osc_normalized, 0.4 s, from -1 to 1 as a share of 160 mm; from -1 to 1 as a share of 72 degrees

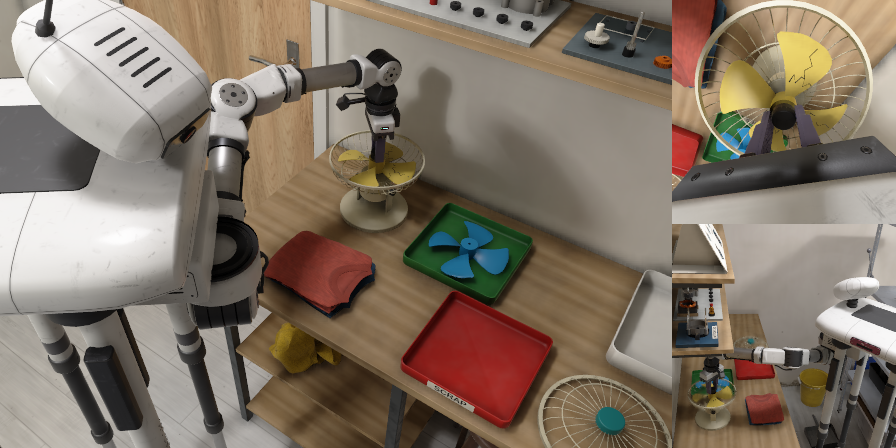R 558 522 186, 1 0 -100, -8 100 0, 31. Base. Camera 375 -646 1059, 5 73 -69, 100 -7 0

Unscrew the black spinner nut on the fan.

[0.000, 0.000, 0.000, -0.001, 0.000, 0.003, 0.24, 0.000, 0.000, 0.000]
